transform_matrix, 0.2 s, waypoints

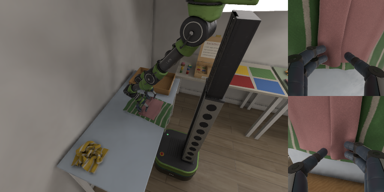R 372 -98 836, -27 0 -96, 96 -1 -27, 34, tips 0 -27 145, 12 25 146, -12 25 147. L 389 87 835, -27 0 -96, -96 1 27, 36, tips 0 26 145, 12 -29 146, -12 -25 147. Base. Camera 74 888 1760, 27 -70 -66, -93 -36 0
right matrix: 0.008 0.962 -0.273 0.372 1.000 -0.008 0.003 -0.098 0.001 -0.273 -0.962 0.836; gripper: 0.034; thumb: 0.000 -0.027 0.145; index: 0.012 0.025 0.146; middle: -0.012 0.025 0.147
left matrix: -0.006 -0.962 -0.274 0.389 -1.000 0.007 -0.003 0.087 0.005 0.274 -0.962 0.835; gripper: 0.036; thumb: 0.000 0.026 0.145; index: 0.012 -0.029 0.146; middle: -0.012 -0.025 0.147
base: 0.000 0.000 0.000

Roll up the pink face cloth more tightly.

right matrix: 0.008 0.962 -0.274 0.369 1.000 -0.007 0.003 -0.098 0.001 -0.274 -0.962 0.837; gripper: 0.035; middle: -0.012 0.026 0.147
left matrix: -0.005 -0.961 -0.275 0.388 -1.000 0.006 -0.004 0.086 0.005 0.275 -0.961 0.835; gripper: 0.037; index: 0.012 -0.029 0.147; middle: -0.012 -0.025 0.146
